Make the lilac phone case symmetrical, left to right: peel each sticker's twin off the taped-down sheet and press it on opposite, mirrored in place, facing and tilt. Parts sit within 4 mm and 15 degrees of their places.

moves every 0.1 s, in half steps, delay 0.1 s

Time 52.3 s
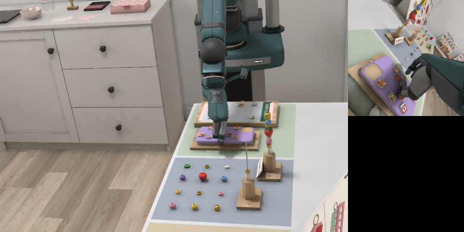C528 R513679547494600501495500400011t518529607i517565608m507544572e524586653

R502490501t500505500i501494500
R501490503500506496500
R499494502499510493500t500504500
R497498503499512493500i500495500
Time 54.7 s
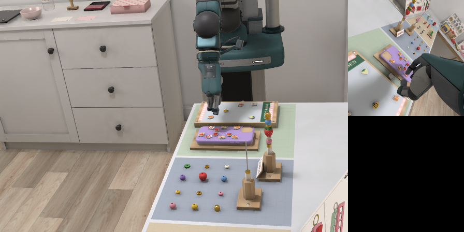C528 R513669575504598520483520403010t518529606i518565608m506543574e525572671

R498500564512502498500
R497502544507502499500
R499500523
R499500508503500499500
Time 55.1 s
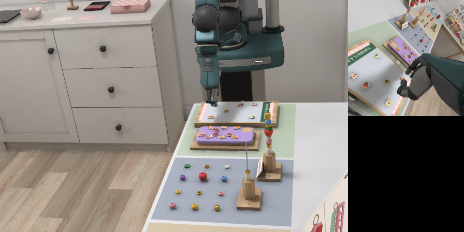C528 R513669585505597524482525405010t518529606i518565608m506544574e526569677

hold
hold
Ri500501500
Rt513506503i499507505m500499504
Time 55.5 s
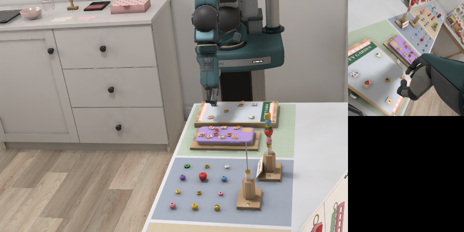C528 R512669585505597525482526405010t518529606i518565608m506544574e526569677

Rt535523500i498530511m498509530
Rt545541489i502563499m497551551
Rt534553475i509563488m498596531
Rt507554467i508541483m500595499
